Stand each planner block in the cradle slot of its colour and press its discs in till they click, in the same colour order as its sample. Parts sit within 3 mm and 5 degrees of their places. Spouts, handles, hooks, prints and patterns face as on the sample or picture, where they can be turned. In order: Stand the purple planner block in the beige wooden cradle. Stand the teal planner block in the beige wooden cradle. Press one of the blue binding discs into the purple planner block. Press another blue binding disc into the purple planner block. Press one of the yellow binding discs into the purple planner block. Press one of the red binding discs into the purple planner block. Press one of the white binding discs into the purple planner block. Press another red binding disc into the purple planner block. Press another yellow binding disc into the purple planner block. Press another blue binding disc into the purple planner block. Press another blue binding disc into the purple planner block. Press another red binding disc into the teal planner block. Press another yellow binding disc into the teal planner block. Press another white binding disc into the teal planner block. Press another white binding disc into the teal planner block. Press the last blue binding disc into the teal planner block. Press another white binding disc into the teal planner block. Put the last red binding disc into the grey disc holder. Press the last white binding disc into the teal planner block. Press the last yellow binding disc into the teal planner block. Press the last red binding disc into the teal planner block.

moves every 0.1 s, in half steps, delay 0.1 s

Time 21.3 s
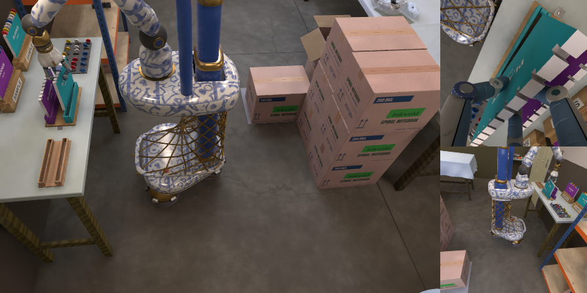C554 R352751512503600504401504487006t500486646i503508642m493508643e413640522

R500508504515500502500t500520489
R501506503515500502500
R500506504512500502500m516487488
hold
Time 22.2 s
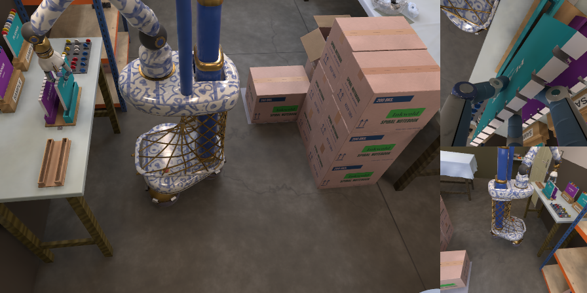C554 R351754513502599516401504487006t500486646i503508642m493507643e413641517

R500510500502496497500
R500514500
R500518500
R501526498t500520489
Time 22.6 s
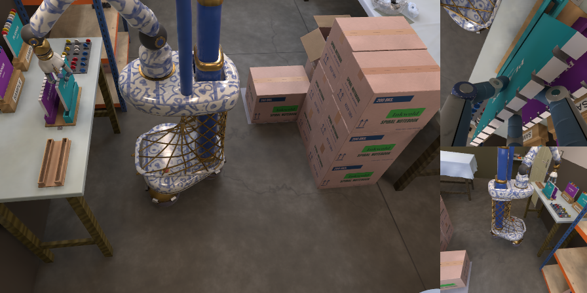C554 R351756513503598518401506486006t500486646i503508642m493507643e411642515

R502532501m516488488
R502534501
R501534503
R501530503
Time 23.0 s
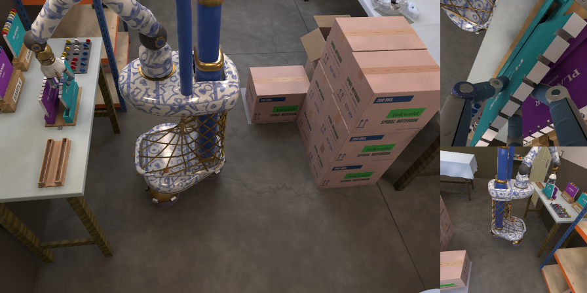C554 R352762513503598518401506486006t500486646i503508642m493507643e409645513

R499532502500500500500t500520489i486486488m516487488
R499524502t500521488i485486487m517487487
hold
Ri485485487m518486486
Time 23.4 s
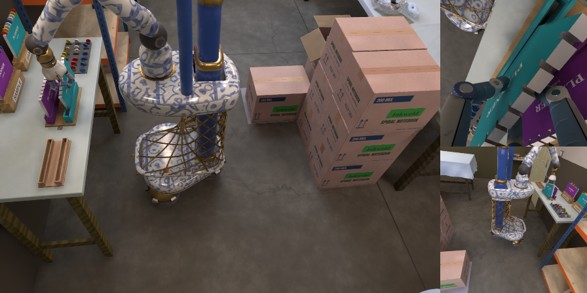C554 R352764513503598518401505486006t500486646i503508642m493508643e407646513

Rt500522487i484485486
R501514503m519486485
R502502501
R500488500
R499472502i483484485
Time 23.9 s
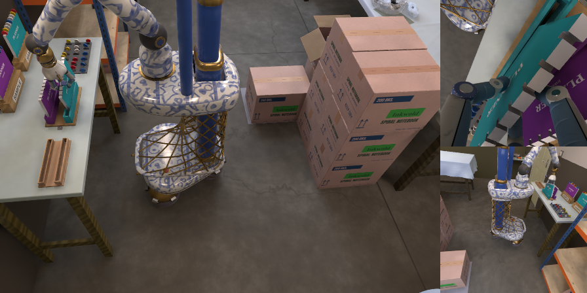C554 R352764513503598518401505486006t500486645i503508642m493508643e407646513

R500458500i484484485
R500454500t500522488i484485486
R500454500t500521488m518486486
R500460500498500499500i485485486
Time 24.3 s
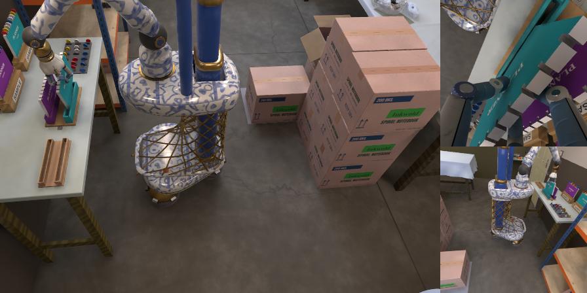C554 R352756513503598518401505486006t500486646i503508642m493508643e411643515

R500470500496500500500i485485487m517486486
R500486500491500499500t500520489i486486488m516487487
R502500501488500498500
R502506501486500497500i487486488m516487488
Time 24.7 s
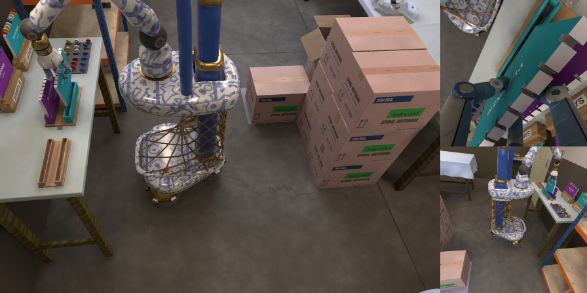C554 R352751513503599513401505485006t500486646i503508642m493508643e414640518

R499508502485500498500t500519489
R499510502485500498500i487487489m515488489
R501510503487500499500t500519490
R501510503488500498500i488487489
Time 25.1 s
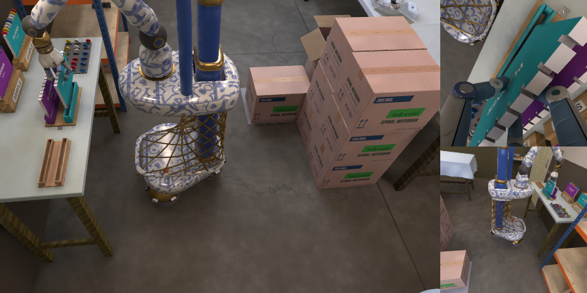C554 R352754513505600502401505485006t500486646i503508642m493508643e412640521

R502508501486500497500
R500508500485500498500t500518490i488487490m514488489
R499508502488500500500i489488490
Rt500517491i490488491m513489490
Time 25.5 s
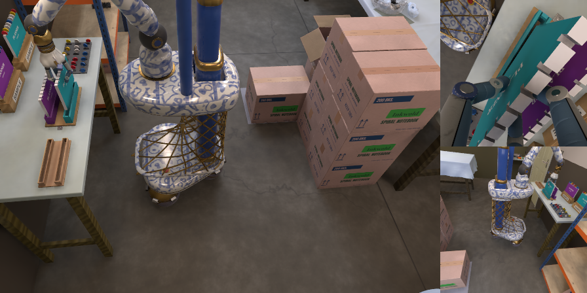C554 R352756513506600493401505484006t500486646i503508642m493508643e410641524

R502500501498500499500
Rm512489491
R500498500
Ri490489492
